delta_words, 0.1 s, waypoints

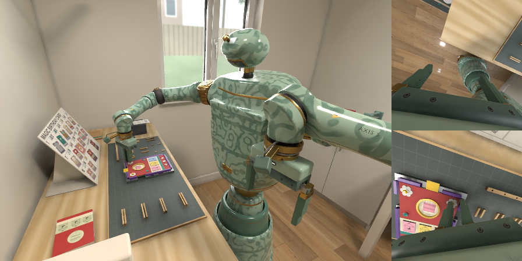R -335 505 824, 0 100 -1, -81 0 59, 17. L 171 305 329, 0 100 1, -56 0 83, 110. Base. Camera 555, 0 39 92, 100 -1 0

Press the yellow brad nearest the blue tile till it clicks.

R left 1 down 9 tipaway 0 close 1 L left 2 near 1 tipaway 0 B500500500
